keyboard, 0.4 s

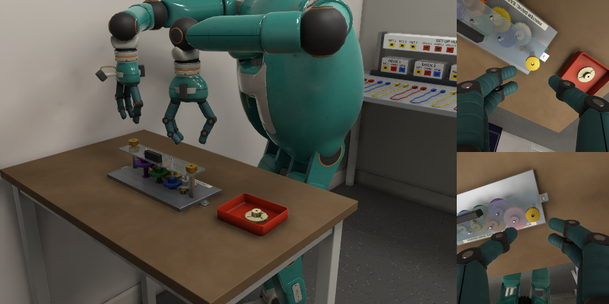R -265 339 1191, 1 100 1, -56 0 83, 40, tips 0 -29 146, 12 28 146, -12 28 147. L -89 338 1003, 1 100 0, 98 -1 -21, 40, tips 0 29 146, 12 -29 147, -12 -28 147. Base. Camera 506, 0 35 94, 100 0 0

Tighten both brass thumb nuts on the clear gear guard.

esc
